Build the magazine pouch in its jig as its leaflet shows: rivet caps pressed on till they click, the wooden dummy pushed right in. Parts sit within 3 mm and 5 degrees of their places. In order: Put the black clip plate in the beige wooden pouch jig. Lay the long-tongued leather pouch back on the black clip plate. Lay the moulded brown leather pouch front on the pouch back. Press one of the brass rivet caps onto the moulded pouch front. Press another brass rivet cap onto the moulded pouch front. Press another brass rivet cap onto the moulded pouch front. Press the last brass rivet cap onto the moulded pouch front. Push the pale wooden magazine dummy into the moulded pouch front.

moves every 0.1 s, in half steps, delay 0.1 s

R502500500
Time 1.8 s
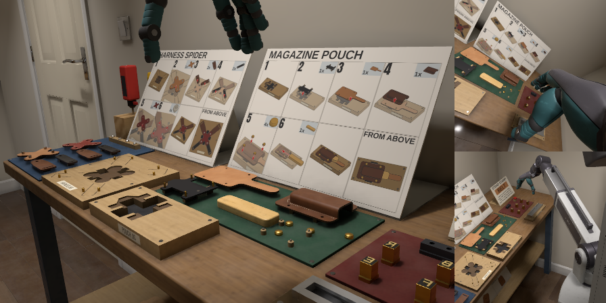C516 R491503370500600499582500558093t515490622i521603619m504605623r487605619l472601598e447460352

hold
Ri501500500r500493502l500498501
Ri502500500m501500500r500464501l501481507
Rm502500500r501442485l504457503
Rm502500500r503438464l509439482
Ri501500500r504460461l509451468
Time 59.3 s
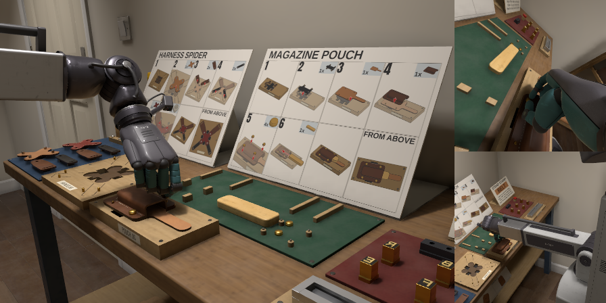C516 R467568420500600500558500418000t518537604i519557604m507532573r492529567l483530559e428514426

R502504499500502498500
R500506498499502498500
R500506500
R502506500
R502506500
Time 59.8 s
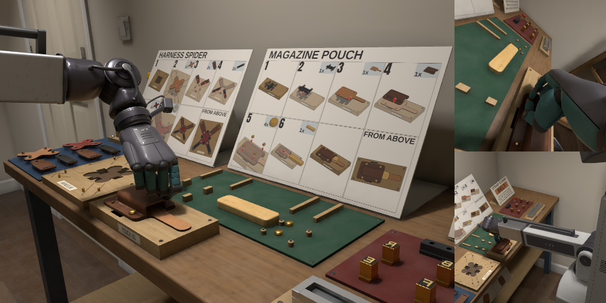C516 R467568420501600500557499418000t518537604i519557604m507532573r492529567l483530559e428515426

R502506499
hold
hold
R500502500
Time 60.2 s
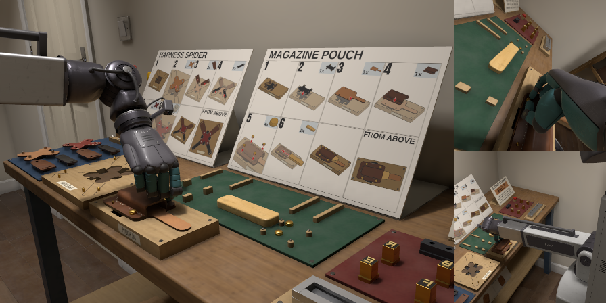C516 R467569420501600500557499418000t517537604i520557603m507532573r492529567l483530559e428516426

hold
hold
R502506500
R502512500
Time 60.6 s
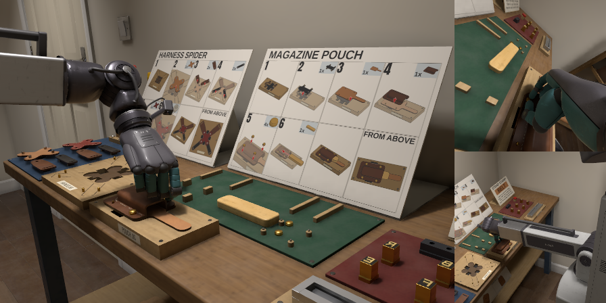C516 R467569420501600500557499418000t518537604i520557603m507532573r492529567l483530559e428516426

R502516500
R502518500
R502518499
hold
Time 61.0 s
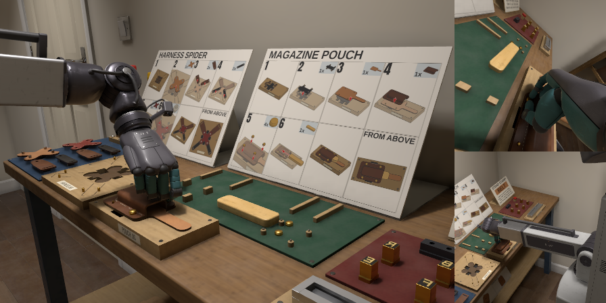C516 R467570420502600500557499418000t518537604i520557602m507532573r492529567l483530559e428517427

hold
R502514500t500501499i500498500
R502510500t500501500i500500501r500500501
R502506500t500499500i500501500r500500501
R502504499r500500499
Rt500498500i500502500r500500499
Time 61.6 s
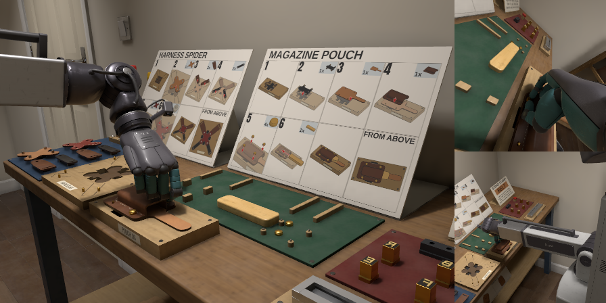C516 R467570420502600500557499418000t518536604i520557602m507532573r492529568l483530559e428517427

Rt500498500i500502501
Rt500494501i499506502m500500501r499500500
Rt499491502i498508503m500502506r500500503l499501504
R500502500t500494501m500502508r499501507l500500505
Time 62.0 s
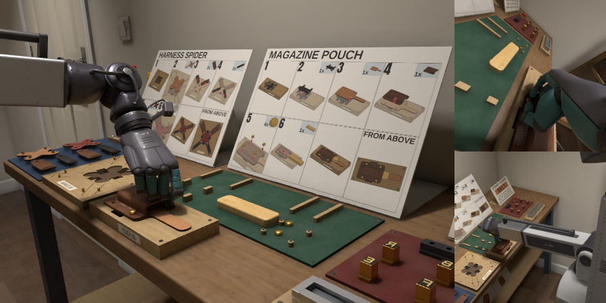C516 R467570420501600499557499418000t518532604i519561603m507532573r492529567l483530559e428517426

Rt500496500m500502508
Ri499503501m499501508r500502506l500500506
R502498500i499503501m499501506r500501503l500502507
R502478500t500501500m500501503r500501503
